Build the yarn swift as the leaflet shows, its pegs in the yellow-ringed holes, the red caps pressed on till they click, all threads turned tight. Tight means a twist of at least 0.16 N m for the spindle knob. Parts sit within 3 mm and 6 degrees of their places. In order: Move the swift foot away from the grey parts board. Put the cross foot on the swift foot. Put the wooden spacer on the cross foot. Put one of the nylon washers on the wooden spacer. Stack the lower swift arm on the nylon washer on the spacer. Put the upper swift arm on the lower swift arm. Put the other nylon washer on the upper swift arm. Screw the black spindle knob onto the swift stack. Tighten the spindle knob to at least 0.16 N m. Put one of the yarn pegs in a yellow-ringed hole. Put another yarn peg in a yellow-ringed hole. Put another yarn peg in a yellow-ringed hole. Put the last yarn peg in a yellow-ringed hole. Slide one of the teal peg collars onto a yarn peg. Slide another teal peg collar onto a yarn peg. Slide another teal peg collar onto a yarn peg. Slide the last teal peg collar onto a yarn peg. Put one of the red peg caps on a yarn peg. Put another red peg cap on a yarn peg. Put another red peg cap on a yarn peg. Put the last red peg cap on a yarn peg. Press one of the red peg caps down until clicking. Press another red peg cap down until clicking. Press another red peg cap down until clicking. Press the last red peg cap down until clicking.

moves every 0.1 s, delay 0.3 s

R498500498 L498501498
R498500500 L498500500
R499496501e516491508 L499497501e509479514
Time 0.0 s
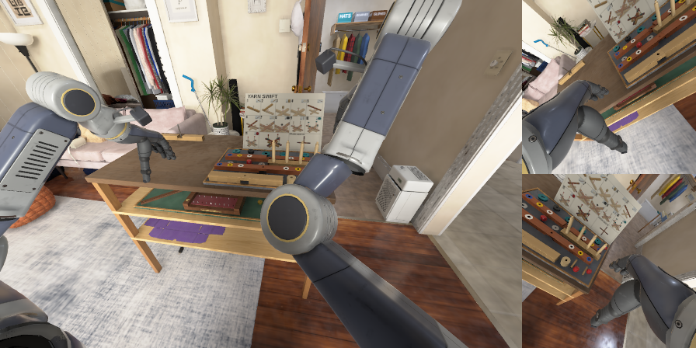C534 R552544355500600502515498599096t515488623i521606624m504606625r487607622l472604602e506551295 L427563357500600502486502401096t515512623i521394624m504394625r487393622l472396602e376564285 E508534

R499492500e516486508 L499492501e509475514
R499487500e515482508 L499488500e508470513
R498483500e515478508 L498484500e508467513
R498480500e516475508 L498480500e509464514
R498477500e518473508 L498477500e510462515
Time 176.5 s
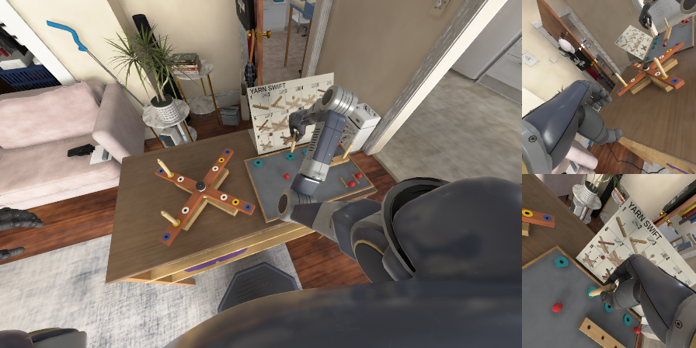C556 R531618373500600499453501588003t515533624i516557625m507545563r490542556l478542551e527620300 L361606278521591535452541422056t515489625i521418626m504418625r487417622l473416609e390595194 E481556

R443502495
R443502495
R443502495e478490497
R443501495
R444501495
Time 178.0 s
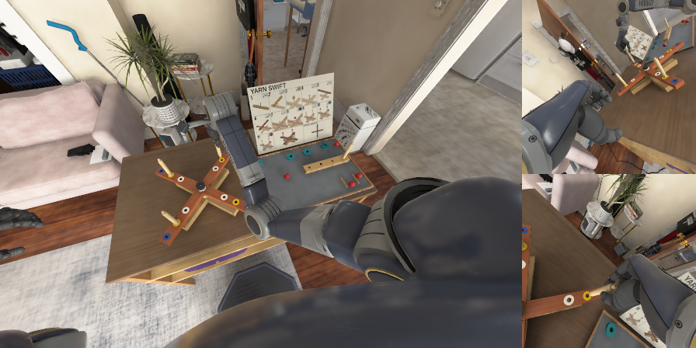C556 R459620368500600499452501588003t515533624i516557625m507545563r490542556l478542551e505613291 L362606278521591535452541422056t515489625i521418626m504418625r487417622l473416609e390595194 E481556

R501508501497500499500
R502509501498500499500
R502509500499500500500
R502510499
R501511499
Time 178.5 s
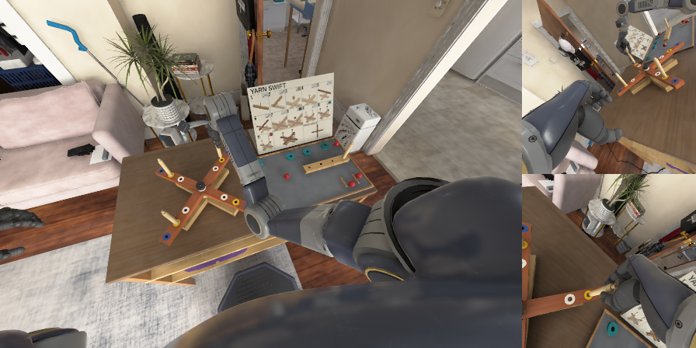C556 R459622368501600496452504588003t515533624i516557625m507545563r490542556l478542551e505613292 L361606278521591535452541422056t515489625i521418626m504418625r487417622l473416609e390595194 E481556

R501511499
R501511499
R501507500
hold
hold
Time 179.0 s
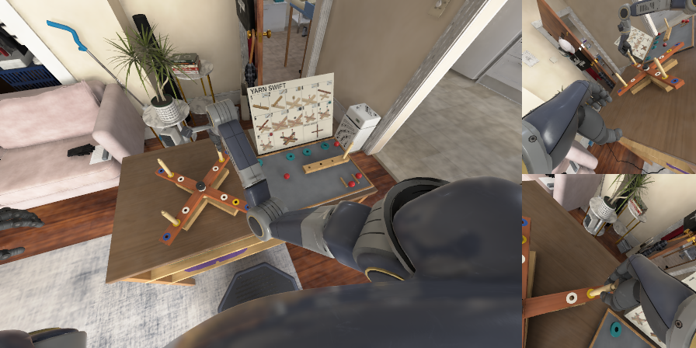C556 R459627368501600496452504588003t515533624i516557625m507545563r490542556l478542551e507615291 L361606278521591535452541422056t515489625i521418626m504418625r487417622l473416609e390595194 E481556

hold
hold
hold
R502500499
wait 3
Rt501508498i501493498
Rt500499500i500499500
Rt500499500i500501500
Rt500497500i500502500
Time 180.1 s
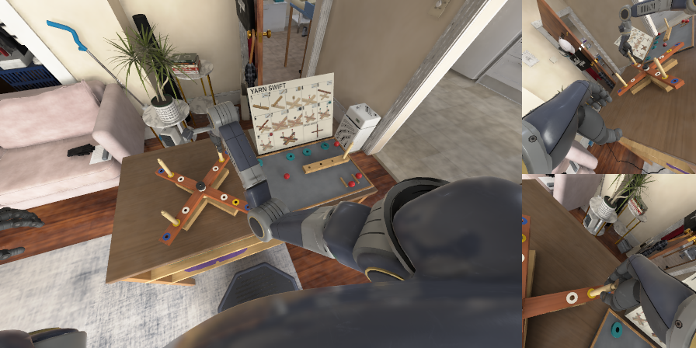C556 R459628368501600496452504588003t515533624i516557625m507545563r490542556l478542551e507615290 L361606278521591535452541422056t515489625i521418626m504418625r487417622l473416609e390595194 E481556

Rt500497500i499504500
Rt500493500i499509500m500500502r500499502l500499501
Rt500495500m500497504l500499504
Rm500499507r500499506l500499503
Rm500500504r500499504l501499505
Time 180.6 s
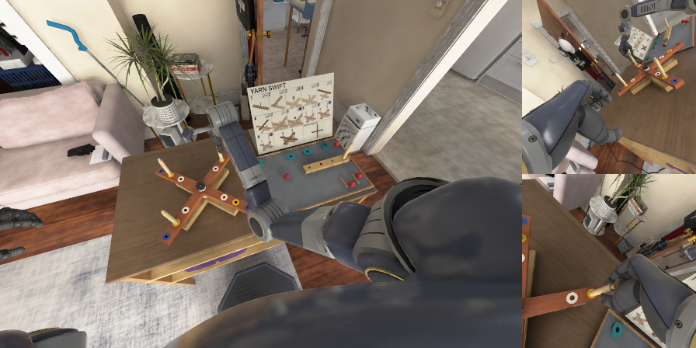C556 R459628368501600496452504588009t515529625i515561626m507545563r490542556l478542551e507615290 L361606278521591535452541422056t515489625i521418626m504418625r487417622l473416609e390595194 E481556

Rm500500502
Rm499500502r500500502l501499504
Rr500500502l500500502
Rt500501500m500500502r500500502
Rm500500502r500500502l500500501
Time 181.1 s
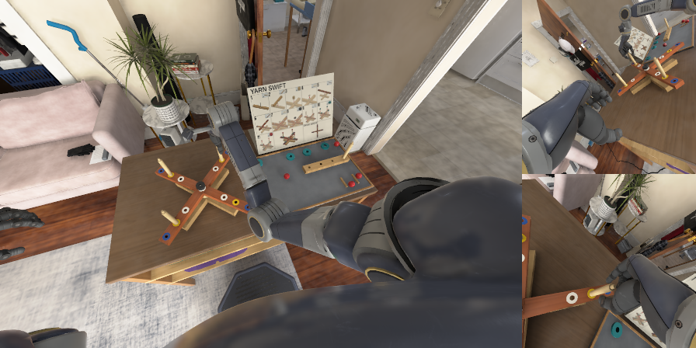C556 R459628368501600496452504588016t515525625i515568626m507543569r490540562l479540557e507615290 L361606278521591535452541422056t515489625i521418626m504418625r487417622l473416609e390595194 E481556

R501496499m500500502r500500502
R501487499m500500502
R502473500m500501502
R504459500
R515455501e485477516
R531458502
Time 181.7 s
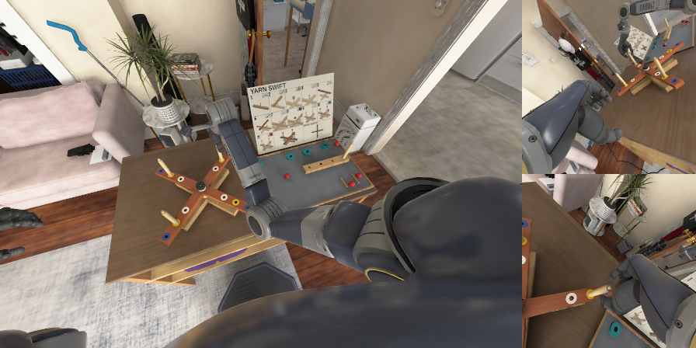C556 R459624368501600496452504588015t515526625i515568626m506543573r490540566l479539560e506614291 L361606278521591535452541422056t515489625i521418626m504418625r487417622l473416609e390595194 E481556

R545470503
R556486505500500500500
R561500505
R561507505500500500500
R560510505
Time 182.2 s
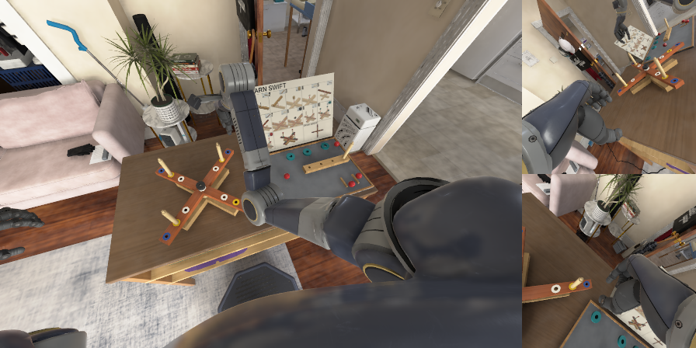C556 R474603370500600496452504588015t515526625i515568626m506543574r490540566l479539560e503607298 L362606278521591535452541422056t515489625i521418626m504418625r487417622l473416609e391595194 E481556

R559511505
R559511505
R560512505501500500500e518502511
R561512505e518500511
R560511505
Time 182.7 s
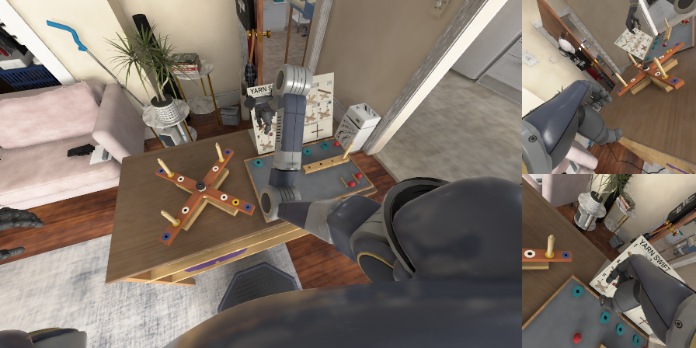C556 R507607373500600496453503588015t515526625i515568626m506543574r490540566l479539560e515613302 L361606278521591535452541422056t515489625i521418626m504418625r487417622l473416609e390595194 E481556

R560510505
R560511505
R560512505501500500500
R560511505
R560511504
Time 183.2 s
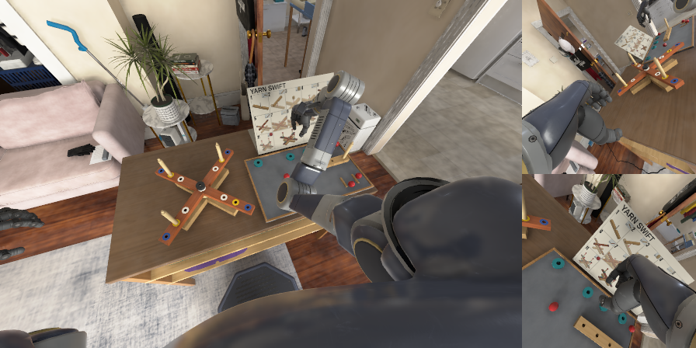C556 R539613376500600497453502588015t515526625i515568626m506543574r490540566l479539560e527615307 L361606278521591535452541422056t515489625i521418626m504418625r487417622l473416609e390595194 E481556

R559511504e527488517
R559512505501500500500
R559511505
R557512505
R552513504
